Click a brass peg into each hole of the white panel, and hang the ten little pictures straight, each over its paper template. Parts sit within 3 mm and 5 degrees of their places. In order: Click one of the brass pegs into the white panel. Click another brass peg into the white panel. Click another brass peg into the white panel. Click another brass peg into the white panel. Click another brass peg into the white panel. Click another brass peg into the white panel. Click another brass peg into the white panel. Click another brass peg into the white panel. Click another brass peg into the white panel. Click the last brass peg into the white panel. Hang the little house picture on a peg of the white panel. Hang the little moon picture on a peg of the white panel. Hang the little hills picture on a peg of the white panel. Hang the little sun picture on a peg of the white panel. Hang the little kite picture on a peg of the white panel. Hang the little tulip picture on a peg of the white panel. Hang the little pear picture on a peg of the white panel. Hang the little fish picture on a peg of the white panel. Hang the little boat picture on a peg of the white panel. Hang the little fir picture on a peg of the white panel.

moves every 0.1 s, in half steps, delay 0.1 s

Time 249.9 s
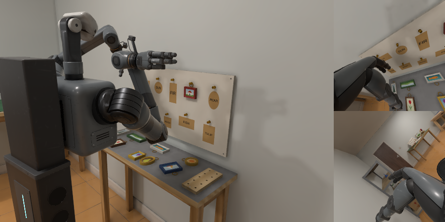C516 R505511460600500509509500400096t517490623i529604624m506604624r487540566e491593477 L443539566501600500460500408089t517505624i528401625m506400625r487460567e351527550

L464574532501464502500t500486501i500506501m500508500r500500499
L460580534501466502500t500501500i500499500m500500499
L459582535500468500500i500499500m500499500r500500501
L457584536498470501500t500507499i500498499m500498500r500500501
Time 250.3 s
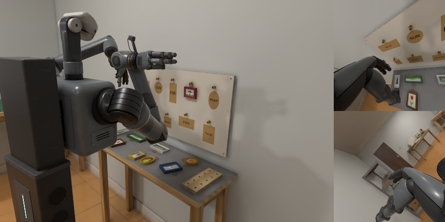C516 R505511460600500509509500400096t517490623i529604624m506604624r487540566e491593477 L437552572500600500482500402074t517496625i528406626m506406625r487460566e345531547

L457582536500470500500
L459584535500470500500
L462584535501472502500
L460586537501472502500
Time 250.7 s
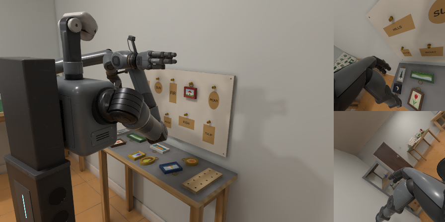C516 R505511460600500509509500400096t517490623i529604624m506604624r487540566e491593477 L427573581501600499508499400082t517503624i528405625m506404625r487460567e339534545

L459584535500472500500
L459584535500472500500
L460586534500474500500
L460586534501474502500
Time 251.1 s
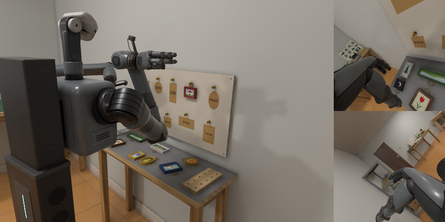C516 R505511460600500509509500400096t517490623i529604624m506604624r487540566e491593477 L418592589501600499529499404082t517503624i528405625m506404625r487460567e337538544

L462586533501472502500
L464586532500470500500
L462586533502468499500
L464586532503468500500
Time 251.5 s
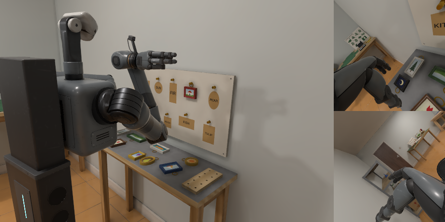C516 R505511460600500509509500400096t517490623i529604624m506604624r487540566e491593477 L409611597500600499549499413082t517503624i528405625m506404625r487460567e338545546

L467586529501468502500
L470582527500466500500
L474576522500468500500
L480570517503472500500
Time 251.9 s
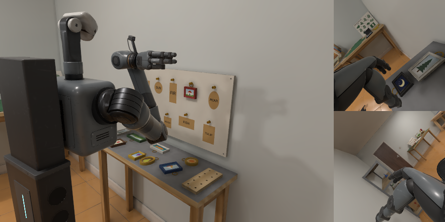C516 R505511460600500509509500400096t517490623i529604624m506604624r487540566e491593477 L402630604500600499570499428082t517503624i528405625m506404625r487460567e343554548

L485556511502480499500
L492540506500488500500
L497518502
L500504500
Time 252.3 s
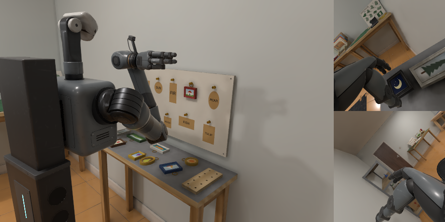C516 R505511460600500509509500400096t517490623i529604624m506604624r487540566e491593477 L399643607500600500580500440082t517503624i528405625m506404625r487460567e347561550

hold
hold
L502500499
L504504502
L507506502
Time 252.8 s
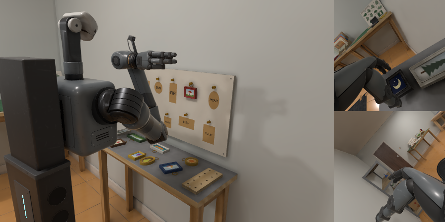C516 R505511460600500509509500400096t517490623i529604624m506604624r487540566e491593477 L399644607500600500580500441082t517503624i528405625m506404625r487460567e347562550

L508506504502498499500
L508506504
L505508504
L503510500
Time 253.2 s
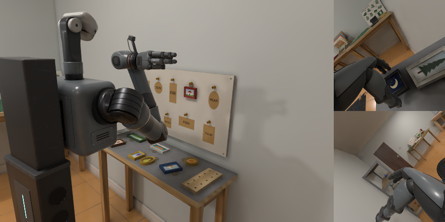C516 R505511460600500509509500400096t517490623i529604624m506604624r487540566e491593477 L401646607501600500581500441082t517503624i528405625m506404625r487460567e349563550

L500510500
L500510500
L500512500
L500512500
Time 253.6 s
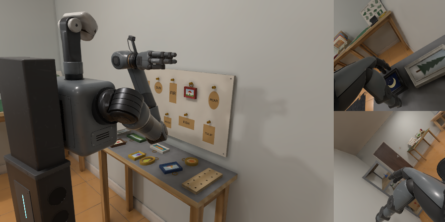C516 R505511460600500509509500400096t517490623i529604624m506604624r487540566e491593477 L401648608501600500581500441082t517503624i528405625m506404625r487460567e350564550

L500510500
L500506500
hold
hold
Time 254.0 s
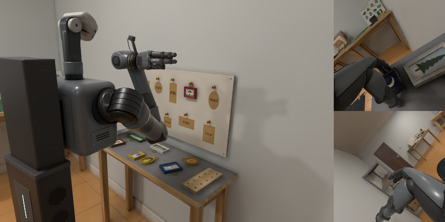C516 R505511460600500509509500400096t517490623i529604624m506604624r487540566e491593477 L401650608500600500581500441082t517503624i528405625m506404625r487460567e350565550

Lt500495500i499506500m500505500
hold
Lt500496500i499505500m500505500
Lt500496500i499505500m500505500
Lt500496500i499505500m500505500
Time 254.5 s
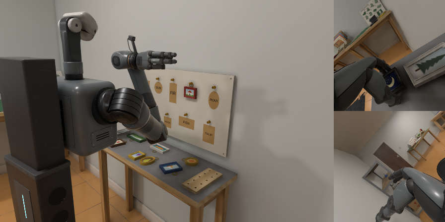C516 R505511460600500509509500400096t517490623i529604624m506604624r487540566e491593477 L401650608500600501581500441072t517498624i527411625m506408625r487460567e350565550

Lt500496500i499505500m500505500
Lt500499500i500501500m500505500
Lt500501500m500505500
Lm500501500
Lt500490500i500505500m500503500r500500499
Lt501480499i499509500m500507499r500500497
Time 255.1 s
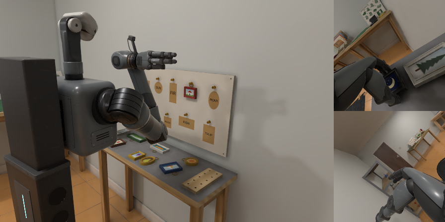C516 R505511460600500509509500400096t517490623i529604624m506604624r487540566e491593477 L401650608500600501581500441067t517497624i527414625m506414625r487460567e350565550

Lt501474498i499512499m500511498
L500492500r500500497
L500476500t502475498i499515499m500513498r500500497
L502458499500498500500i499514499r500500497
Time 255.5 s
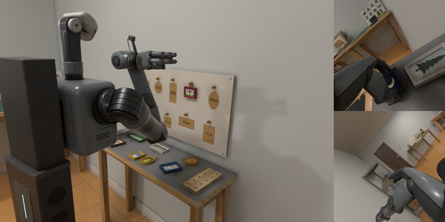C516 R505511460600500509509500400096t517490623i529604624m506604624r487540566e491593477 L401648608500600500581500441063t516494624i527415624m506414624r487460564e350565550

L505452496502494499500r500500497
L508454494505486494500
L513464491507476490500r500500497
L515474489509470489500
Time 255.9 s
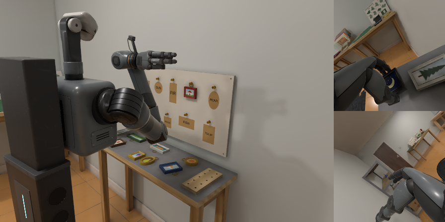C516 R505511460600500508508500400096t517490623i529604624m506604624r487540566e491593477 L402639607504600503585499448063t516494624i527416625m506415624r487460560e348561550

L519480489509468486500
L521484487508468484500r500499498
L519484486508468484500
L521486485508468484500
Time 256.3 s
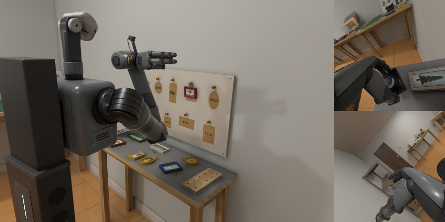C516 R505511460600500508508500400096t517490623i529604624m506604624r487540566e491593477 L406634604513598512595491470063t516494624i527416625m506415624r487459557e349561551

L525486484507468482500r500498499
L527486483506468481500
L530484483506468481500
L530486483506470481500
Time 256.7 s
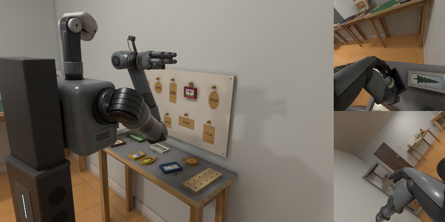C516 R505511460600500509509500400096t517490623i529604624m506604624r487540566e491593477 L412631601522595521598479493063t516494624i527416625m506415624r486457556e349562551

L531486482503470480500
L532486479502470479500
L535486480504470478500
L536488478502472476500
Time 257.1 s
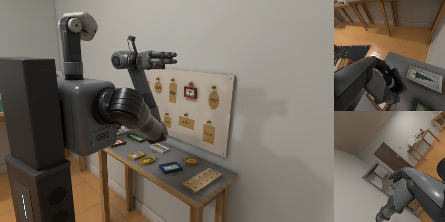C516 R505511460600500509509500400096t517490623i529604624m506604624r487540566e491593477 L419628597530590530592464515063t516494624i527416625m506415624r486457556e350564551

L538488477500472476500
L539488479500472476500
L539488479500474476500
L541488478500474476500
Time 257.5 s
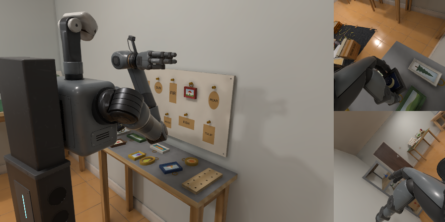C516 R505511460600500509509500400096t517490623i529604624m506604624r487540566e491593477 L428625593539584538579448533063t516494624i527416625m506415624r486457556e351567550

L542490477498474474500
L543490478497474472500t503474497
L543490478497476472500
L542490479497476472500
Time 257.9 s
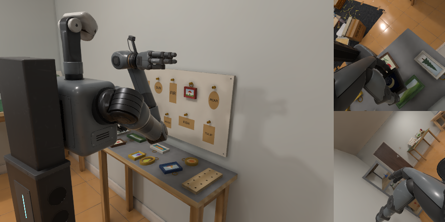C516 R505511460600500509509500400096t517490623i529604624m506604624r487540566e491593477 L437622588546576545559435548063t517494624i527415625m506415624r486457556e351570549

L542490477497478472500
L542490477496478471500
L543492478495478469500
L545492480495480469500
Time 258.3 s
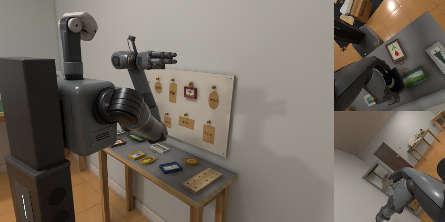C516 R505511460600500509508500400096t517490623i529604624m506604624r487540566e491593477 L447620583553567552534427559062t517494624i527415625m506415624r486457556e351574548

L545492480495480469500
L543492478493482470500
L545492480495482469500
L543494481494482468500
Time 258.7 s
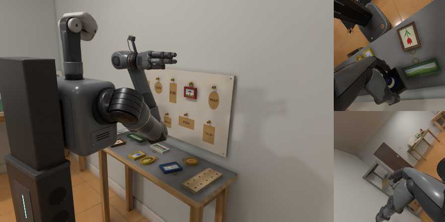C516 R505511460600500509509500400096t517490623i529604624m506604624r487540566e491593477 L456618580558558557511425565062t517494624i527415625m506415624r486457556e351579546

L543494481492484466500
L541494482492486469500
L540494483492486469500
L541496485492486466500
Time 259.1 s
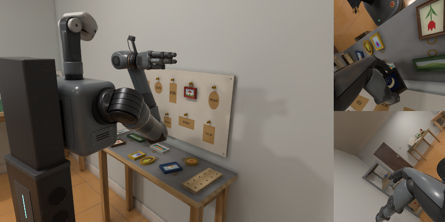C516 R505511460600500509509500400096t517490623i529604624m506604624r487540566e491593477 L467616575564545563481431570062t517494624i527415625m506415624r486457556e351586542

L541496485491488464500
L539496486491490464500
L536496488491490467500
L535498490491490467500
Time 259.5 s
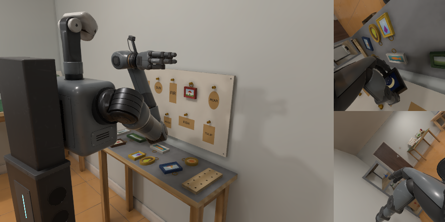C516 R505511460600500509509500400096t517490623i529604624m506604624r487540566e491593477 L476615573568533566458444571062t517494624i527415625m506415624r486457556e352594537

L535498490491490464500
L535498490491492464500
L533498491490494465500
L531498495490496465500
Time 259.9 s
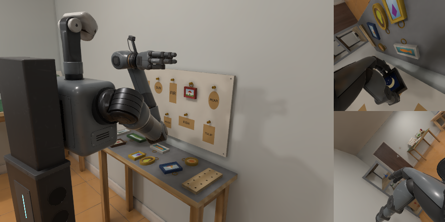C516 R505511460600500509509500400096t517490623i529604624m506604624r487540566e491593477 L484614571570520569440463571062t517494624i527415625m506415624r486457556e354602530

L530498498490496465500
L530500498490496465500
L530502500490496465500
L529500506492498469500
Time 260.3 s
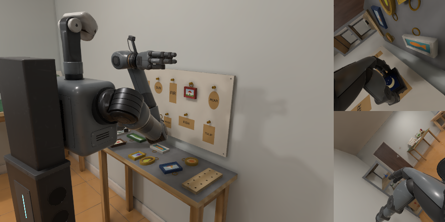C516 R505511460600500509509500400096t517490623i529604624m506604624r487540566e491593477 L491613570572508569432487572062t517494624i527415625m506415624r486457556e360612520

L529500509495498476500
L523500508497498485500
hold
hold
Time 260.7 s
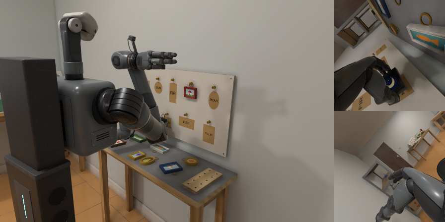C516 R505511460600500509509500400096t517490623i529604624m506604624r487540566e491593477 L496613572571500570430501571062t517494624i527415625m506415624r486457556e372619508

hold
hold
hold
L507496510498500501500
L513492518496500501500
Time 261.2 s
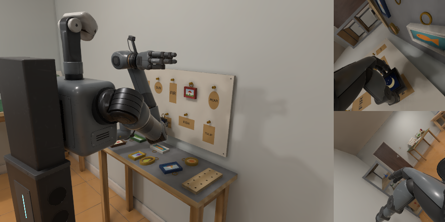C516 R505511460600500509509500400096t517490623i529604624m506604624r487540566e491593477 L496613572571500570430501571062t517494624i527415625m506415624r486457556e373619508

L514492519496500501500
L516496518
L517498517498502501500
L516500515
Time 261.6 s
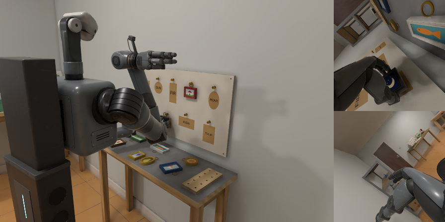C516 R505511460600500509509500400096t517490623i529604624m506604624r487540566e491593477 L499612576571502570430502571062t517494624i527415625m506415624r486457556e376618512

L511506512
L508508507
L509508509
L511506509t501481499i499510500m500509499
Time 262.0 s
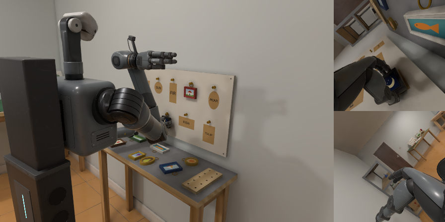C516 R505511460600500509509500400096t517490623i529604624m506604624r487540566e491593477 L502613579572503569431502572062t517494624i527415625m506415624r486457556e379617514

Lt500494500i500503500m500503500
L504504505t501500500i500499500m500499500
Lt500501500i500498500m500498500
L504502505500498500500t500501500i500498500m500497500
